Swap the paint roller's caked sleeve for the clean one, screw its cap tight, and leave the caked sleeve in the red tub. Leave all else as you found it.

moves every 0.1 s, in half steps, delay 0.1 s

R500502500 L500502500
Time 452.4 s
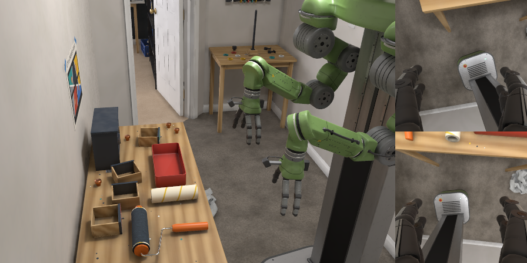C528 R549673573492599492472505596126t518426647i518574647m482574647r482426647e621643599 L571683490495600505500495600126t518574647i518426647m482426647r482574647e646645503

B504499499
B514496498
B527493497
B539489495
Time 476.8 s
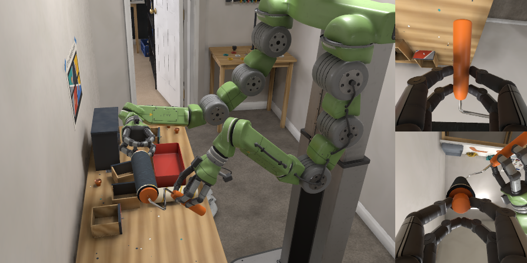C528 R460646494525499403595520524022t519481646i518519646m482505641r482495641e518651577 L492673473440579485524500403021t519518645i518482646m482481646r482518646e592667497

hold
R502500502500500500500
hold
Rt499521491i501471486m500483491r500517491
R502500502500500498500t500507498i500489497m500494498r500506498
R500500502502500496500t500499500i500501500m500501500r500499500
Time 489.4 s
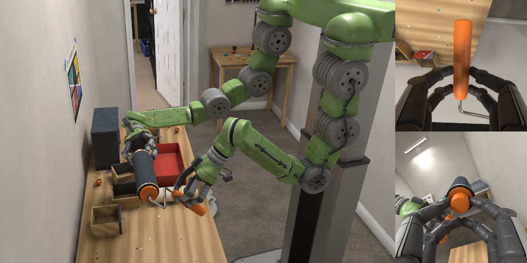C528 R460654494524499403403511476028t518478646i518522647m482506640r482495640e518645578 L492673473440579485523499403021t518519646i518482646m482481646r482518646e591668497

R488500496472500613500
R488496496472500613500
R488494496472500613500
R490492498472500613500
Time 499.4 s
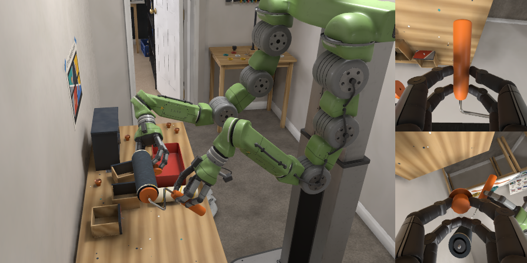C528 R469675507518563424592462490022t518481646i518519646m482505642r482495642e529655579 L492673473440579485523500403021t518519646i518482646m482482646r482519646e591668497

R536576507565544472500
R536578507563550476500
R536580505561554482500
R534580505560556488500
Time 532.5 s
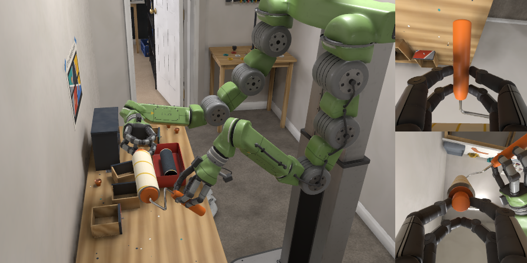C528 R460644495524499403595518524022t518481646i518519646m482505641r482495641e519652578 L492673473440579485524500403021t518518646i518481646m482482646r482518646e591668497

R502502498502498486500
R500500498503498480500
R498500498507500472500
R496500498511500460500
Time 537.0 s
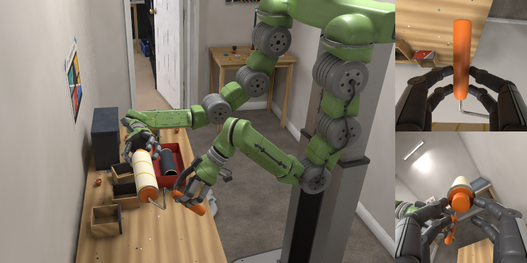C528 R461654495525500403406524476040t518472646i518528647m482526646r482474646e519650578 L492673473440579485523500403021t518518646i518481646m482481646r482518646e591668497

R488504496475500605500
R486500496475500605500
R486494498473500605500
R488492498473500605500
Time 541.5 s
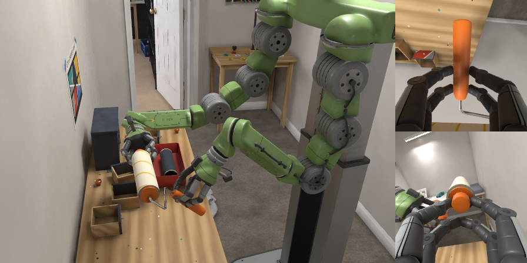C528 R462653495523499403418553480026t518481646i518523647m482505640r482494640e521651578 L492673473440579485524500403021t518518646i518481646m482481646r482518646e592667497

R514488504526498391500e508498502 Le500502498
R512486504526498391500e506496502
R508482502524498391500e502496500
R504480502524498391500
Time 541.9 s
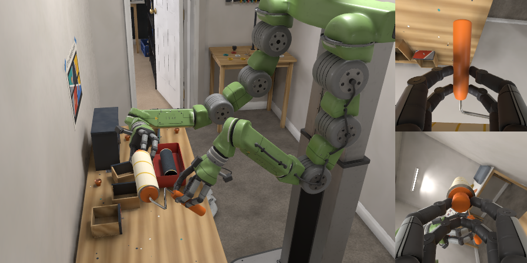C528 R464651495524500403474596494026t518481645i518523647m482505640r482494640e523650579 L492673473440579485524499403021t518518646i518481646m482481646r482518646e592667497

R502482500523498399500
R502490500514498438500
R502496502505500478500
R502500502
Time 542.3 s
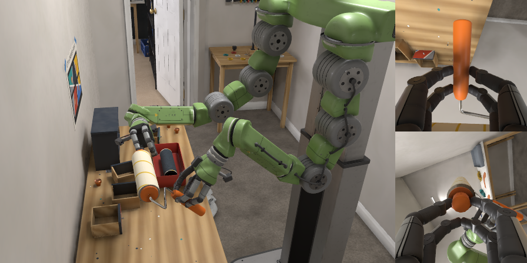C528 R464648495524500403532594508026t518481645i518523647m482505640r482494640e522649579 L492673473440579485524499403021t518518646i518482646m482481646r482518646e592667497

R502500500498500500500
hold
Rt501518493i500470486m500486493r500514493
R502502502498500502500t500506498i500489497m500495498r500505498
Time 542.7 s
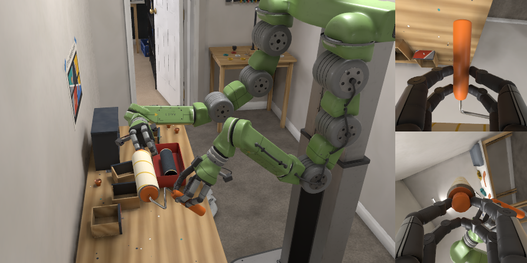C528 R464648495524500403532594508027t518481646i518523647m482505641r482494640e522649579 L492673473440579485524499403021t518518646i518481646m482481646r482518646e592667497

R502502502496500504500t500499500i500501500m500501500r500499500
R502502502494500510500i500501500r500499500
R502504502493500522500t500498500i500502500m500501500r500499500
R502510502484500555500t500497500i500502500m500502500r500498500
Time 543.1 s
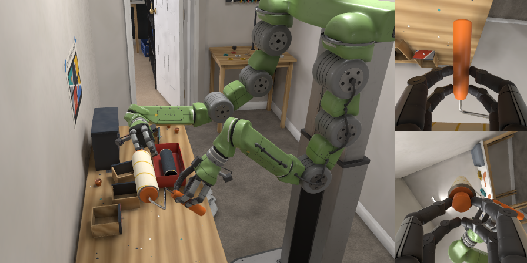C528 R464648495525499403526596506030t518479646i518525648m482507641r482492641e522649579 L492673473440579485523500403021t518518646i518481646m482481646r482518646e592667497

R502516502477502589500t500494500i500505499m500508501r500492501
R500518500473502605500i500503499m500515503r500486503
R498516500473502607500i500501499m500515504r500486504
R494516498472502609500t500499501m500512504r500489504
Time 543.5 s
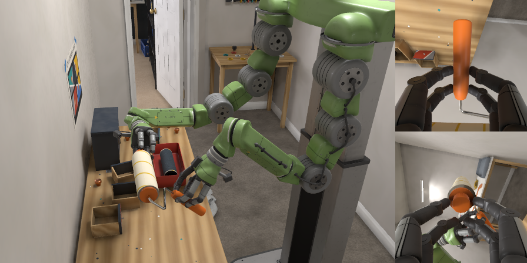C528 R463651496525499403462592489039t518474646i518528647m482517643r482483643e522651579 L492673473440579485523500403021t518518646i518481646m482481646r482518646e592667497

R492514498472502609500m500507502r500493502
R490512496473502607500m500504501r500496501
R488508496473502607500
R486502496474502609500m500502501
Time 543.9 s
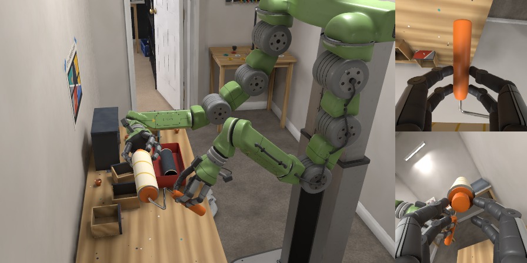C528 R460654495525498403406522476039t518473647i518528647m482526646r482474646e519650578 L492673473440579485523500403021t518518646i518481646m482481646r482518646e592667497

R486500496474502609500
R486496496473502607500
R486494498473502607500r500499500
R488490498474502609500
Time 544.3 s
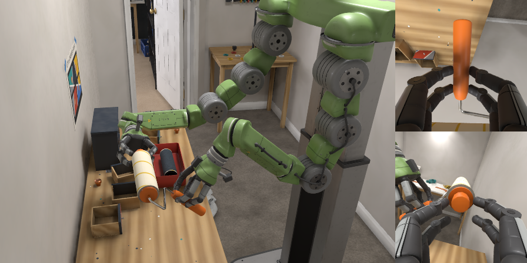C528 R457653494525498403421442481039t518473647i518528646m482528647r482473646e515648577 L492673473440579485523500403021t518518646i518481646m482481646r482518646e592667497

R492486498472502609500
R496484498472502609500
R498484500473502607500
R502484502473502607500
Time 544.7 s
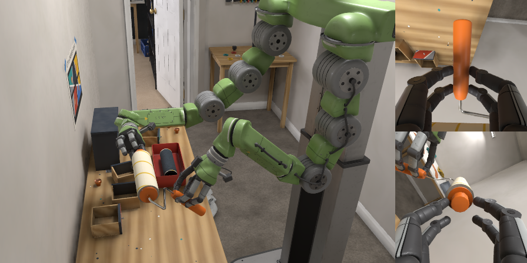C528 R455650493525498403479402497039t518473647i518528646m482528647r482473646e513647576 L492673473440579485523500403021t518518646i518481646m482481646r482518646e592667497

R504484502473502607500
R508486502473502607500
R510486504472502609500
R514488504472502609500
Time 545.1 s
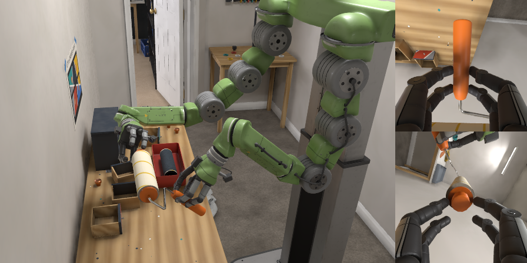C528 R456647494525499403557419516039t518473647i518528646m482528647r482473646e515648577 L492673473440579485523500403021t518518646i518481646m482481646r482518646e592667497

R516490503473502607500
R518494505473502607500
R518498505475502599500
R512500504484500563500
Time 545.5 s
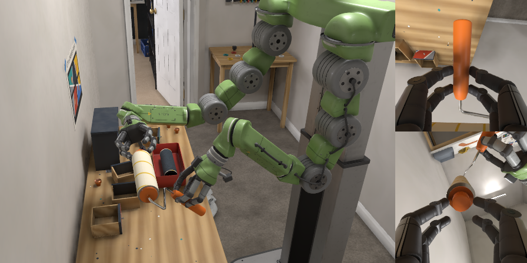C528 R459645495524499403596489524039t518473647i518528646m482528647r482473646e518651578 L492673473440579485523500403021t518518646i518481646m482481646r482518646e592667497

hold
hold
R502502500500500500500
hold
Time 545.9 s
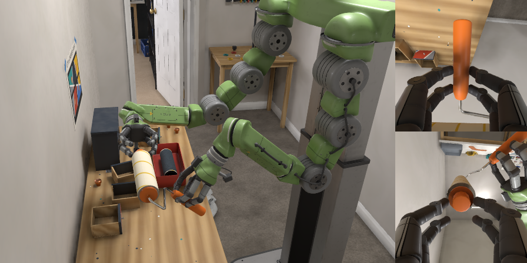C528 R460645495525499403597508525039t518473647i518528646m482528647r482473646e518651578 L492673473440579485523500403021t518518646i518481646m482481646r482518646e592667497

hold
Rt501503500i500497500m500496500r500502501
Rt501509500i500492500m500491500r500508501
R502500500500502498500t500512500i500488500m500487500r500511500
Rt500510500i500488500m500489500r500512500
R504500500502500498500t500500499i500501500m500494500r500506500
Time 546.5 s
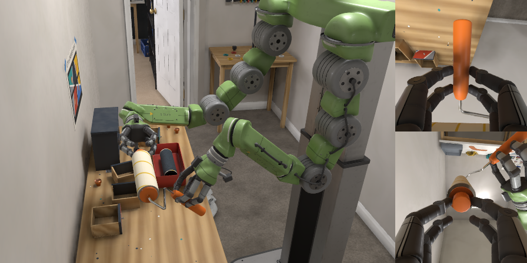C528 R460645495524498403597507524026t518480648i518522648m482516647r482482647e518652578 L492673473440579485523500403021t518518646i518481646m482482646r482518646e592667497

R502500500504500488500t500504498i500496498m500498499r500501499
R494502498512500452500t500514495i500483494m500487494r500512495
R488504496521498413500t500523491i500470487m500475487r500524487
R486506496527498395500t500530486i500460479m500467480r500533481
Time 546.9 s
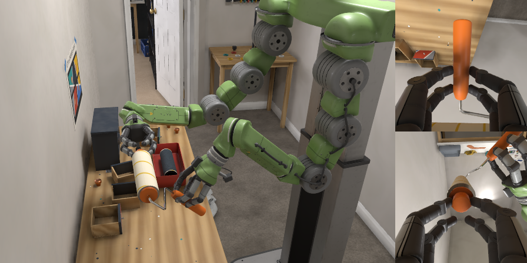C528 R458645494524499403595481524024t518481647i518522647m482508644r482490644e517650577 L492673473440579485523500403021t518518646i518481646m482481646r482518646e592667497

R488510496526500391500t500528486m500476485r500524485
R490512496526500391500t500526487i500462481m500478487r500522487
R492514498526498391500t500524488i500464482m500480488r500520488
R496516498527498393500t500523489i500465483m500481489r500519489
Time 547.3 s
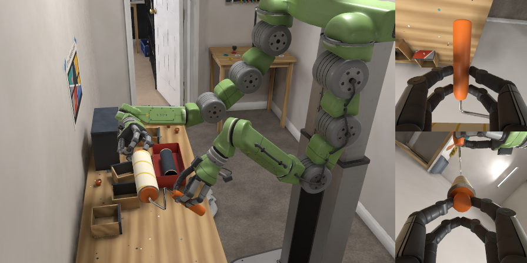C528 R455648493524499403540409511023t518483647i518521647m482504642r482494642e514647576 L492673473440579485523500403021t518518645i518481646m482481646r482518646e592667497

R498518500526498391500i500466484m500482490r500519490
R502518502526500391500r500518490
R506518502527500393500
R510516504526498391500
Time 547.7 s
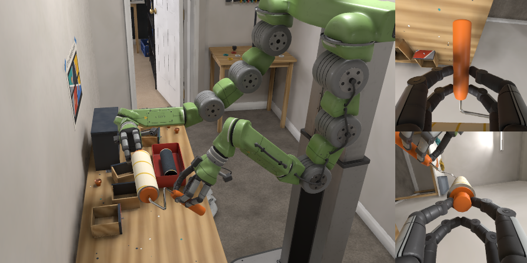C528 R455651493524499403470405494023t518482647i518521647m482504642r482494643e514647576 L492673473440579485524500403021t518518645i518481646m482481646r482518646e592667497

R512514504526498391500t500522490i500467485m500483490
R516512503526498391500
R518508505526498391500e516514505
R518504505526498391500e518516505
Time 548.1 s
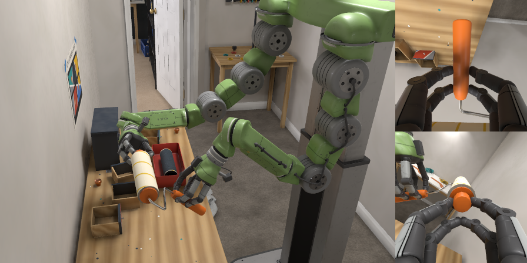C528 R458654494524499403407470477023t518482647i518521647m482504642r482494642e517649577 L492673473440579485524500403021t518518645i518481646m482481646r482518646e591667497

R518500505527500393500
R520498505526498391500
R520496505526498391500
R518492505526498391500
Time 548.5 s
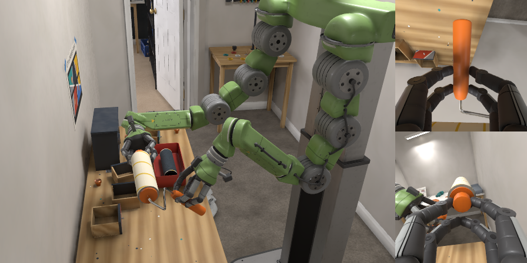C528 R461654495524499403412542478023t518482647i518522647m482504642r482494642e521651578 L492673473440579485524500403021t518518645i518481646m482481646r482518646e591668497

R514488504526498391500
R512486502526498391500r500517490
R510484502526498391500
R506484502526498391500
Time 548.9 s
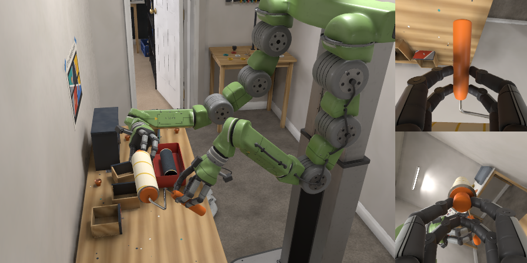C528 R464650495524499403482598494023t518482647i518521647m482504642r482494642e523650579 L492673473440579485523500403021t518518645i518482646m482481646r482518646e592668497

R502486500525498399500
R502492500516498437500
R502498500505500478500
hold
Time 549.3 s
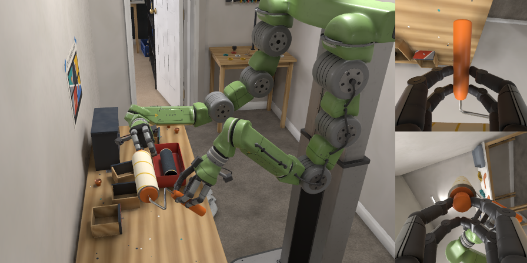C528 R464648495524499403530595506023t518482647i518521647m482504642r482494642e523649579 L492673473440579485523500403021t518518646i518482646m482481646r482518646e592668497

R504502500
Rt500517493i499475490m500487493r500513493
R504502500500500502500t500506498i500491498m500495498r500505498
R504504500500498504500t500499500i500501500m500501500r500499500
R504506502498498510500t500499500m500501500r500499500
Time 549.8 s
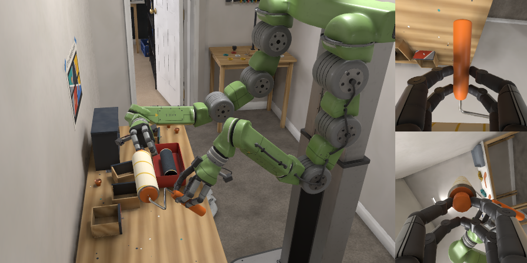C528 R464648495524499403529596506025t518480647i518522647m482505643r482492643e523649579 L492673473440579485523500403021t518518646i518482646m482481646r482518646e592668497

R504508502495500522500t500499500i500502500m500502500r500499500
R504512500486500556500i500503500m500502500r500498500
R502516500477500589500t500496499i500506500m500508501r500492501
R500518500473500603500t500493499i500508500m500517503r500485503
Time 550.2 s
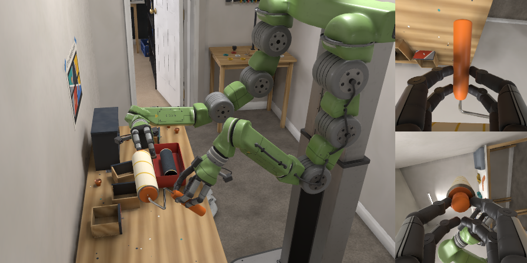C528 R464650495524499403499600499031t518477648i518524647m482507643r482490643e522650579 L492673473440579485523499403021t518518646i518482646m482481646r482518646e592668497

R496516500473502607500t500492499i500505500m500517503r500486503
R492514498473502607500t500496500i500501500m500513502r500489502
R490512498473502607500t500501500i500498500m500507501
R488508496474500609500
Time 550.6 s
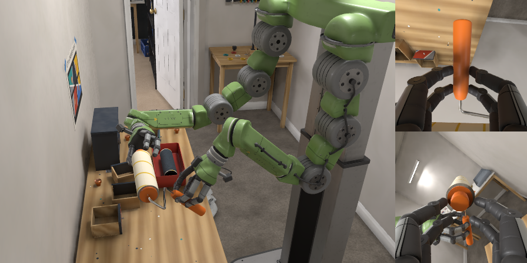C528 R462654495524499403422559480042t518471647i518529647m482525646r482475646e521651578 L492673473440579485523500403021t518518645i518481646m482481646r482518646e591668497

R488506496474500609500
R488504496473502607500r500499500
R486500496473502607500
R486496496473500607500
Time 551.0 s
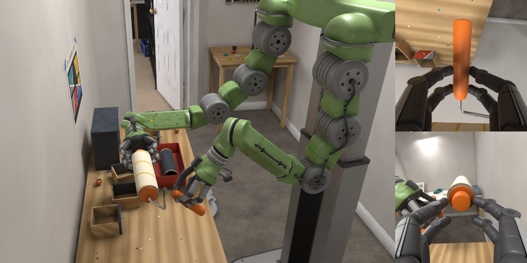C528 R459654494524499403403489476040t518472647i518528647m482527646r482474646e517649577 L492673473440579485523500403021t518518645i518481646m482481646r482518646e591668497

R488494498473500607500r500499500
R490490498473502607500
R490486498473502607500
R494484498473500607500
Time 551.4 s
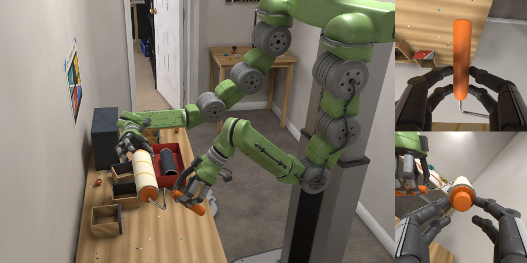C528 R456653493524499403443419486040t518472647i518528647m482527646r482473646e514648576 L492673473440579485523500403021t518518645i518481646m482481646r482518646e591668497

R498484500474500609500
R502484502473502607500
R504484502471502607500
R508486502473500607500
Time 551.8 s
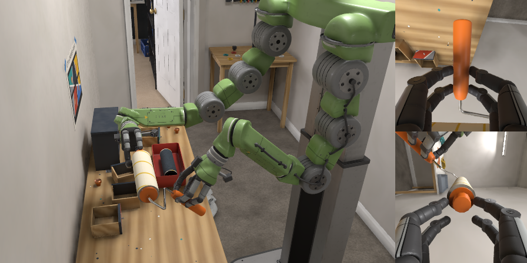C528 R455648493524499403529405508040t518472647i518528647m482527646r482473646e514648576 L492673473440579485523500403021t518518645i518481646m482481646r482518646e591668497

R512486504473500607500
R514490504473502607500
R516492503473502607500
R518494505473500607500
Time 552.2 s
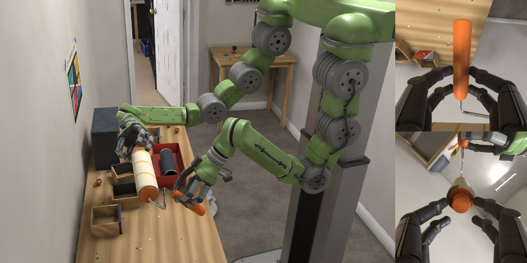C528 R457646494524499403584449521040t518472647i518528647m482527646r482473646e517650577 L492673473440579485523500403021t518518645i518481646m482481646r482518646e591668497

R518496505475500601500
R512498504484500563500
hold
R502502500498500502500
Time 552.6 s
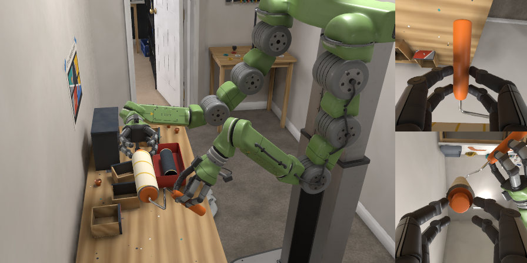C528 R460645495524499403597507524040t518472647i518528647m482527646r482473646e518652578 L492673473440579485523500403021t518518645i518481646m482481646r482518646e591668497

hold
hold
Rt500503500i500496500m500498500r500502500
R500498500t500508500i500491500m500492500r500508500
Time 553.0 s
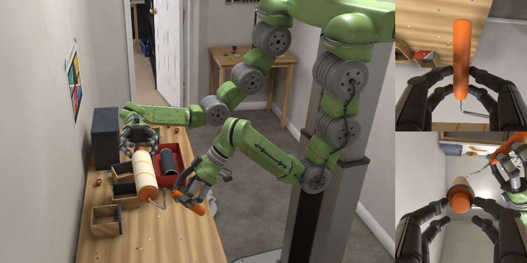C528 R460645494524499403597507524036t518474647i518526647m482526646r482473646e518652578 L492673473440579485523500403021t518518645i518481646m482481646r482518646e591668497

Rt500512500i500487500m500489500r500511500
R500498500500500498500t500511500i500489500m500489500r500511500
R502498500502500496500t500504498i500491497m500495498r500505498
R500500500504500488500t500514493i500475488m500484492r500516492
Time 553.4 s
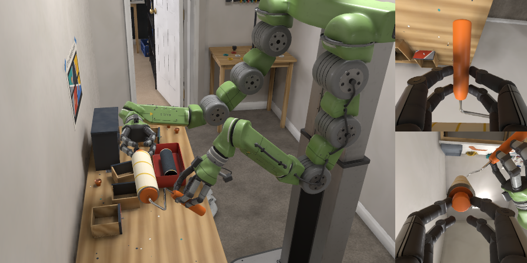C528 R460645494524499403597505524027t518480648i518523649m482515646r482484646e518651577 L492673473440579485524500403021t518518645i518481646m482482646r482518646e591668497

R494502498512500452500t500523488i500463480m500474485r500527485
R488502496521500411500t500526487i500461478m500474485r500526485
R486506496527500395500t501528487i500457477m500479489r500521489
R486510496527500393500i500457476
